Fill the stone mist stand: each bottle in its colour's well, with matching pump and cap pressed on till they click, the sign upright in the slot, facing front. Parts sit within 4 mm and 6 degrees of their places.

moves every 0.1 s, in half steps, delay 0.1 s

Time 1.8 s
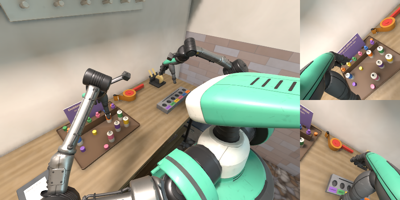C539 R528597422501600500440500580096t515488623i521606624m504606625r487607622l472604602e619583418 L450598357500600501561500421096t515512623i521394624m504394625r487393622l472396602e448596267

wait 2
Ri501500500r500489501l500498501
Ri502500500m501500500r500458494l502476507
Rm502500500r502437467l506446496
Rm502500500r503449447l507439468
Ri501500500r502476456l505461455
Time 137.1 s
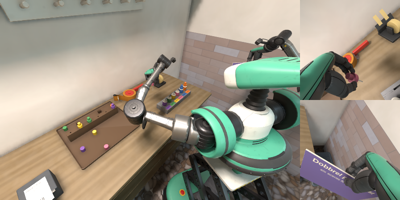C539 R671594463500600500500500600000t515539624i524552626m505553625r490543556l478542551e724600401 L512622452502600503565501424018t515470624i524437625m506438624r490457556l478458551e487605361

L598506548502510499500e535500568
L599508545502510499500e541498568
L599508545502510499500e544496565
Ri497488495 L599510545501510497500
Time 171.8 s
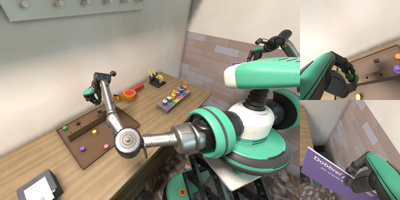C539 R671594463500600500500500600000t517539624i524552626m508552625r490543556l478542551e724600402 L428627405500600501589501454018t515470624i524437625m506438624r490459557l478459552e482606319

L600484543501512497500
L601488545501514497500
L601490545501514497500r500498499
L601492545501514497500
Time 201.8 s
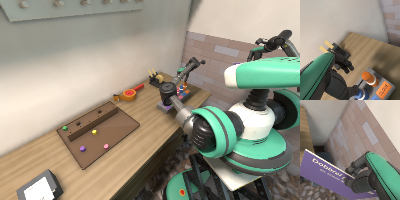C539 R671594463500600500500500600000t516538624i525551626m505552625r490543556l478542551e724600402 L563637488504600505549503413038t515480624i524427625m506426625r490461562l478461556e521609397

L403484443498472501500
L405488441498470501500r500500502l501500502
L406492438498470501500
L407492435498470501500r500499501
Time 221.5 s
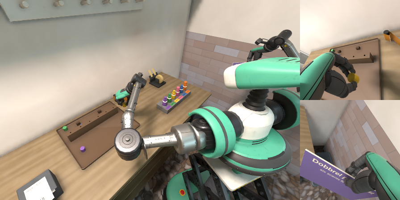C539 R671593463500600500500500600000t516539624i525551626m505552625r490543556l478542551e724600401 L466636413499600506597503477016t515470624i524439626m505439625r490458556l478458551e482607322

L592494556499528498500
L593492558499528498500
L592494556499528498500
L594496556502528499500
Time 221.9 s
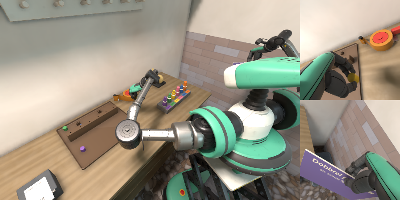C539 R671594463500600500500500600000t516539624i525551626m505552625r490543556l478542551e724600402 L486635426500600505590502457016t515470624i524439626m505439625r490458556l478458551e481610335

L594496556502526499500e507502568
L592498556499526498500e510500571
L590498557499528498500e515502573
L592500556500528500500e520506574
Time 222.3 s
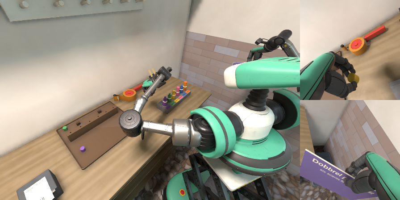C539 R671594463501600500500500600000t516539624i525551626m505552625r490543556l478542551e724600402 L506634437501600505580502440016t515470624i524439626m505439625r490458556l478458551e483610351

L592500556502526499500e526504573
L594502556502526499500e529502570
L592504556502528499500
L592508556502528499500
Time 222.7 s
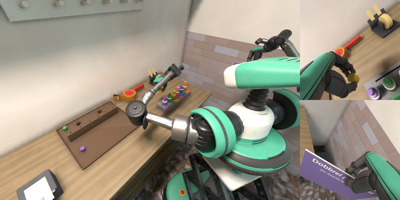C539 R671594463500600500500500600000t516539624i525551626m505552625r490543556l478542551e724600401 L526635450502600504566502425016t515470624i524439626m505439625r490458556l478458551e490611367

L592512556501522497500t501479493i498511496r500499500
L586516552502516499500
L565526539e536504547
L540534522500502500500
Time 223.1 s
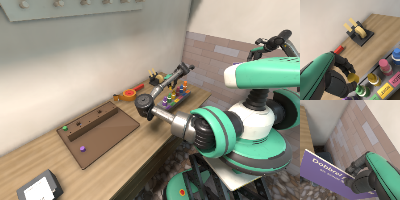C539 R671594463501600500500500600000t516539624i525551626m505552625r490543556l478542551e724600402 L545638461503600504554502416016t514470624i524439625m505439625r490457556l478458551e499612380

L516524509
hold
L500500500
hold
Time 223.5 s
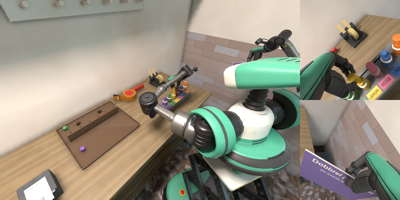C539 R671594463500600500500500600000t516539624i525551626m505552625r490543556l478542551e724600402 L549642463503600504555502416016t514470624i524439625m505439625r490457556l478458551e501613382

L500500500502500499500
L502500499504500499500
L502502499504500501500
Rt504522491 L501502497504500501500
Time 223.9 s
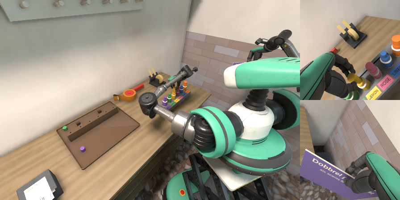C539 R671594463500600500500500600000t516539624i525551626m505552625r490543556l478542551e724600402 L549642463503600507555504416016t514470624i524439625m505439625r490457556l478458551e500614381

L501504497504500501500
L500504500
L498504501
L498504501
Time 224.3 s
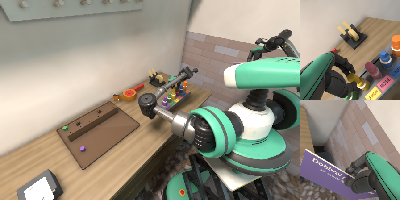C539 R671594463500600500500500600000t516539624i525551626m505552625r490543556l478542551e724600402 L549643463503600508555505416016t514470624i524439625m505439625r490457556l478458551e500614381

L498504501
L498504501
L500504500
hold
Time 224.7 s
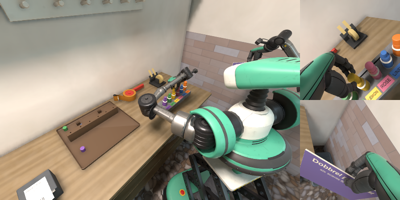C539 R671594463500600500500500600000t516539624i525551626m505552625r490543556l478542551e724600402 L549644464503600508555505416016t514470624i524439625m505439625r490457556l478458551e500615380

hold
hold
L499506498
L499514498
L500518500
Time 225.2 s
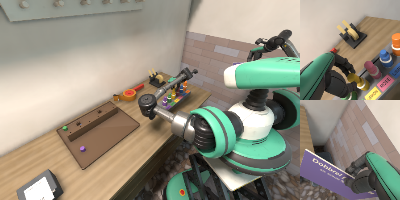C539 R671594463500600500500500600000t516539624i525551626m505552625r490543556l478542551e724600402 L549646463503600508555505416016t514470624i524439625m505439625r490457556l478458551e500616380

L502518499
L502518499i498512496
L501518497
L499518498
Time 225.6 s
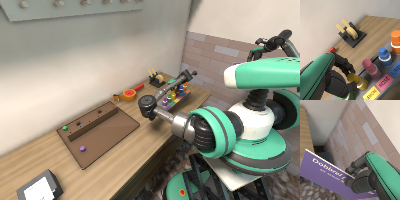C539 R671594463500600500500500600000t516539624i525551626m505552625r490543556l478542551e724600402 L549648463503600509555506416016t514470624i524439625m505440625r490457556l478458551e500617380

hold
hold
L500506500t501489497i498506498m500505498
L500500500t500500501i500501500m500501500
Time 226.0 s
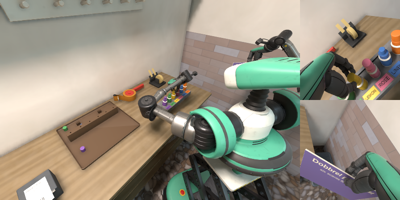C539 R671594463500600500500500600000t516539624i525551626m505552625r490543556l478542551e724600402 L549648463503600509555506416016t514470624i524439625m505439625r490457556l478458551e500617380

L500500500t500501500i500499500m500499500
Lt500501500i500498500m500498500
Lt500501499i500498500m500498500
Lt500502500i500498500m500498500
L500496500t500502500i500498500m500498500
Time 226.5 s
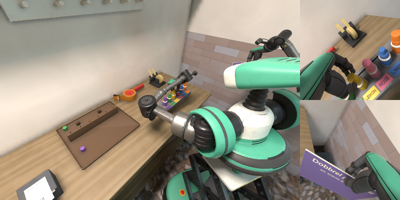C539 R671594463500600500500500600000t516539624i525551626m505552625r490543556l478542551e724600402 L549648463503600508555505416022t514473624i524436626m505437625r490457556l478458551e500617380

L496474499t501500500i500498500m500498500r500500501l500500501
L488452496t501499500i500498500m500498500r500501502l500502504
L458446483498490501500r500502506l500501503e483472483
L427454469496478499500m501499500r500501504l500501504e472472468
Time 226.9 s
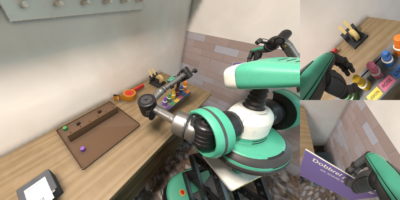C539 R671594463500600500500500600000t516539624i525551626m505552625r490543556l478542551e724600402 L545641462503600508557505418024t514473624i524434626m505434625r490458559l478459554e498614379

L408466463494472500500
L403480460492470503500r500500502l501502504
L401486461492468503500
L400490459492468503500r500500502l501501503
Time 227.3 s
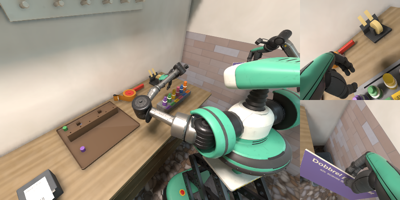C539 R671594463500600500500500600000t516539624i525551626m505552625r490543556l478542551e724600402 L525635454501600504573502432024t515473624i524434626m506434625r490459562l478461558e491611370

L400492459492470503500r500500502e475490454
L400492459492470503500r500500502e478488455
L400494459494468502500l500500501e480492456
L400498459494468500500r500501501e483496459
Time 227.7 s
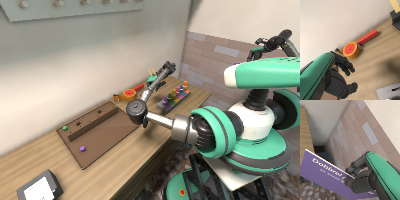C539 R671594463500600500500500600000t516539624i525551626m505552625r490543556l478542551e724600402 L504634445500600499587500450024t515473624i524434626m506434625r490459565l479461559e486609360

L401498461492470501500r500501501e487496462
L404502462492472503500e488496466
L423512468497480503500r500500501
L445518477
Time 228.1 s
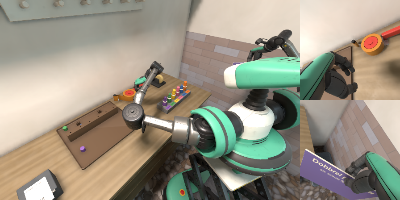C539 R671594463500600500500500600000t516539624i525551626m505552625r490543556l478542551e724601402 L484635437500600495595499468024t515473624i524434626m506434625r490460566l479461560e484609352

L473512489498498501500
L492504494
hold
hold
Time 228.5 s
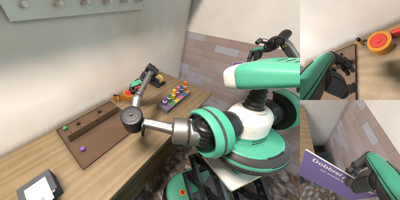C539 R671594463500600500500500600000t516539624i525551626m505552625r490543556l478542551e724601402 L480636435500600494595499469024t515473624i524434626m506434625r490460566l479461560e483609350

hold
B499507500
B496519500
B494532499
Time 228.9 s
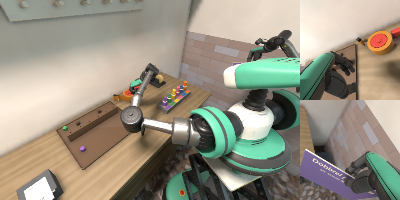C539 R670595462500600499500501600000t516539624i525551626m505552625r490543556l478542551e721601400 L479636434499600494595499469024t515473624i524434626m506434625r490460566l479461560e480609348

B493539500
L490502495 B493542500
B493538500
B495530499
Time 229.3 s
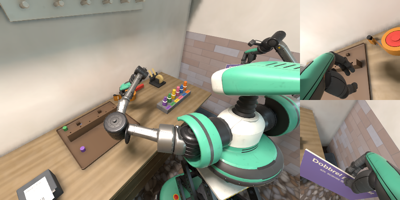C539 R652593452501600500500500600000t516539624i525551626m505552625r490543556l478542551e706601391 L462637425500600494595498469024t515473624i524434626m506434625r490460566l479461560e465609340

B497517500
hold
hold
hold
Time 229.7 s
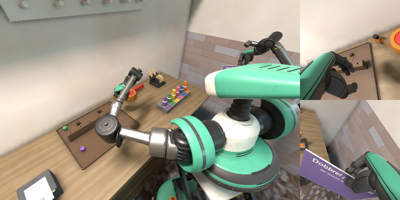C539 R650594451500600500500500600000t516539624i525551626m505552625r490543556l478542551e702601389 L459636423499600494595499469024t515473624i524434626m506434625r490460566l479461560e461609337

hold
hold
hold
hold
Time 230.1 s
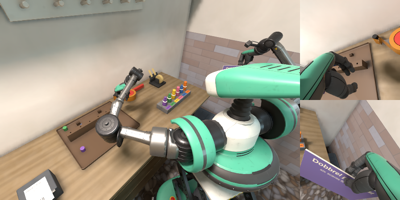C539 R649594450501600500500500600000t516539624i525551626m505552625r490543556l478542551e702601389 L458636423500600494595499469024t515473624i524434626m506434625r490460566l479461560e461609337

hold
hold
hold
L475506490498494501500t500502500i500497500m500497500
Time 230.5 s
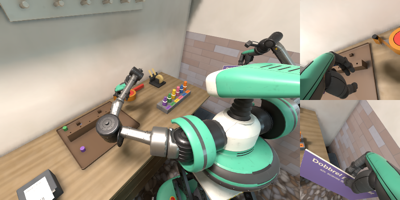C539 R650594451500600500500500600000t516539624i525551626m505552625r490543556l478542551e702601389 L459636423499600494595499469024t515473624i524434626m506434625r490460566l479461560e461609337

L450514479498486501500t500507500i500493500m500492500
L425522469496478501500
L413526463494474502500
L403528460494470502500
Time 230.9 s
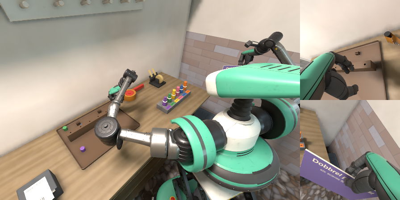C539 R650594451500600500500500600000t516539624i525551626m505552625r490543556l478542551e702601389 L445641417500600491599499483038t514479624i524427626m506426625r490460566l479461560e461610333

L402528458494470502500
L402528458494472502500
L402528458494472502500e499498496
L401528461494470502500
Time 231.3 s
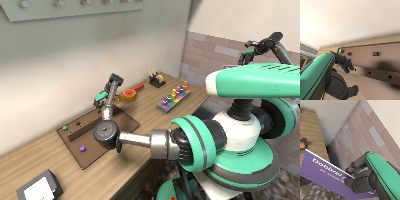C539 R650594451500600500500500600000t516539624i525551626m505552625r490543556l478542551e702601389 L424647408502599487600499505039t514480624i524427626m506426625r490460566l479461560e460611331

L401528461495470504500
L403530460495472504500
L403528460494472502500
L409528465494472502500
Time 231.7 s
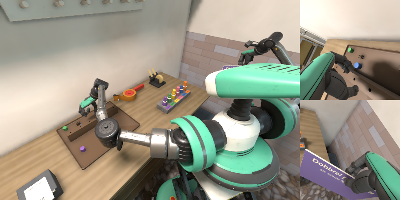C539 R650594451500600500500500600000t516539624i525551626m505552625r490543556l478542551e702601389 L403653400505599484597500526039t514480624i524427626m506426625r490460566l479461560e461612336

L419530469495474504500
L446540479497484503500
L473548490499494503500
L490534497
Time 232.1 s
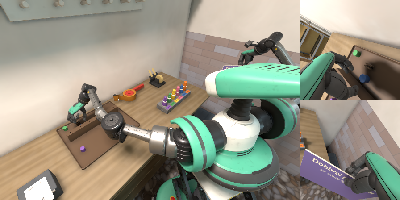C539 R650594451500600500500500600000t516539624i525551626m505552625r490543556l478542551e702601389 L390663395506598482592501538039t514480624i524427626m506426625r490460566l479461560e464615346

hold
hold
hold
L501508502t501497500i500503500m500503500
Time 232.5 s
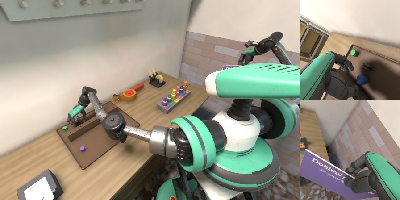C539 R650594451500600500500500600000t516539624i525551626m505552625r490543556l478542551e702601389 L390663395506598482592502538039t514480624i524427626m506426625r490460566l479461560e464615346

L501518504t501496500m500502500
L503522503t501489499i499506499m500505499r500500498l500500498
L503520503t500497500i500504500m500504500r499500500l501500500
L503524501t500497500i500505500m500505500r500500501
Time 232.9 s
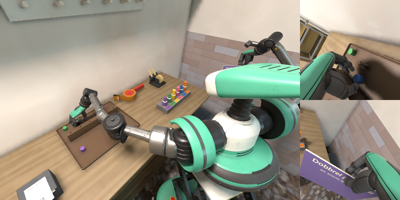C539 R650594451500600500500500600000t516539624i525551626m505552625r490543556l478542551e702601389 L391667395506598482592502538026t515472624i524432625m506431625r490460565l479461559e465617346

L503528501t500498500i500504500m500504500r500500501l500500501
L500518500t500497500i500506500m500505500
Lt500497500i500505500m500504500
L500500500t500502500i500503500m500504500
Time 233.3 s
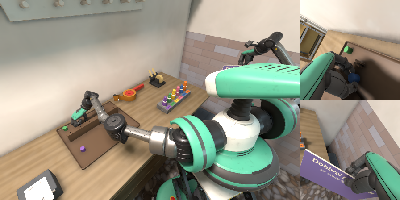C539 R650594451500600500500500600000t516539624i525551626m505552625r490543556l478542551e702601389 L391671396506598482592502538021t515472624i524437626m506436625r490460566l478461560e465618347

Lt500497499m500501499
Lt501487497i499506498m500504498r500500498l501499498
Lt502478494i498509497m499507497r500500497
L499500498t502478492i498511496m499509496r500500497l501500497
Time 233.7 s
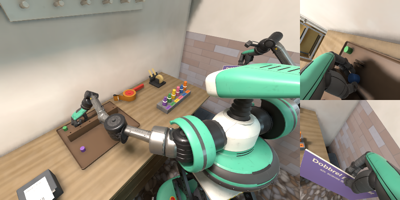C539 R650594451500600500500500600000t516539624i525551626m505552625r490543556l478542551e702601389 L391671396506598482592502538018t515470624i524438625m506437625r490460565l479460558e465618347

Lt502478493i498512496m499510496r500500497l500500497
Li498513496m500511496r500500497
Lt502480493r500500497l500500498
Lr500500497l501499498
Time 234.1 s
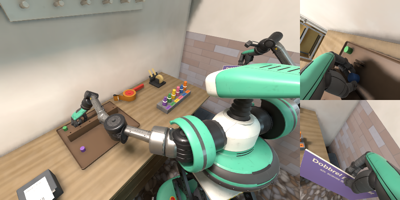C539 R650594451500600500500500600000t516539624i525551626m505552625r490543556l478542551e702601389 L391671395506598482592502538017t515469624i524438626m506437625r490460560l479460555e465618347

L499500498t502482494i498511496m500508497l501499498
Lt501486496i498509497m500507498r500499497l500499498
Ll500500498
Ll500500498
Lm500507497r499499498l500499498
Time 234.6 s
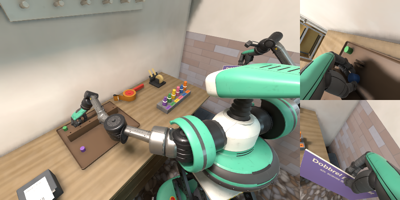C539 R650594451500600500500500600000t516539624i525551626m505552625r490543556l478542551e702601389 L391671395506598482592502538017t515470624i524438626m506437625r490459557l479459552e465618347

L500486500e499488498
L503460501e496478495
L512432511500502500500t502485495r500498499
L527414522500504500500
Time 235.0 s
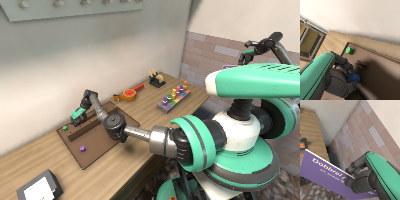C539 R650594451500600500500500600000t516539624i525551626m505552625r490543556l478542551e702601389 L391666396506598482592502538017t515470624i524438626m506437625r490458556l478458551e464615346

L544412535500510500500t502483495r500499500
L563424546500520500500t502481494i498510496m500508496
L576440553500528500500t502479493i498511496m500509496
L584452557499532498500t502478493i498512496
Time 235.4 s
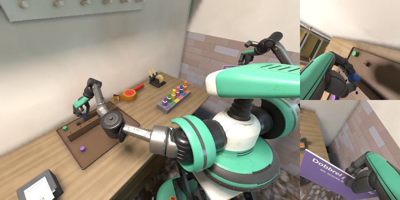C539 R650594451500600500500500600000t516539624i525551626m505552625r490543556l478542551e702601389 L402649404503598482596503528017t515470624i524438625m506438625r490457556l478458551e463611343

L589462560499532498500e500488500
L592470561499532498500e503488508
L595476559499532498500e504492511
L597480559499532498500
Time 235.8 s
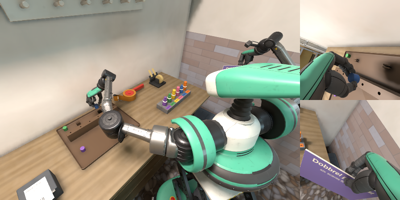C539 R650594451500600500500500600000t516539624i525551626m505552625r490543556l478542551e702600389 L421641416498598481600503505017t515469624i524438625m506437625r490457556l478458551e463609344

L597482557499532498500
L597482557499532498500t502482494i498511496m499508497
L598486554499532498500t501485496i498509497m500506498
L600488554499532498500e515494535
